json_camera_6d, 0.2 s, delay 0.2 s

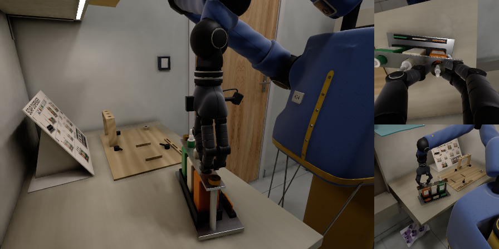R 46 82 481, 1 95 32, 27 30 -92, 24, tips 0 -24 176, 15 23 178, -15 23 178. Base. Camera 401, 0 -95 -31
{"arm": {"position": [0.046, 0.082, 0.481], "rotation": [0.964, -0.092, 0.250, 0.266, 0.303, -0.915], "gripper": 0.024, "thumb": [0.000, -0.024, 0.176], "index": [0.015, 0.023, 0.178], "middle": [-0.015, 0.023, 0.178]}, "base": [0.000, 0.000, 0.000]}

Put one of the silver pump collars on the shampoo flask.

{"arm": {"position": [0.048, 0.083, 0.483], "rotation": [0.871, 0.141, -0.470, -0.490, 0.279, -0.826], "gripper": 0.009, "thumb": [0.000, -0.017, 0.174], "index": [0.015, 0.016, 0.175], "middle": [-0.015, 0.015, 0.175]}, "base": [0.000, 0.000, 0.000]}
